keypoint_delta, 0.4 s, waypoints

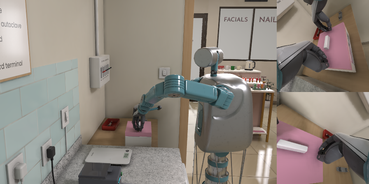R 11 525 1633, 0 100 0, -89 0 46, 17, tips 15 31 124, 22 62 124, 3 64 125. L 9 524 1457, -1 100 -1, 55 0 -84, 16, tips 16 -31 123, 21 -61 125, 4 -64 125. Base. Camera 1508, 0 20 98, 100 -1 0

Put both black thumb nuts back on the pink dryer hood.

R496501501482500498524500502t502522492i499488496m501491496 L499501498483500509520500493t501480493i498512496m501508497 B500500500
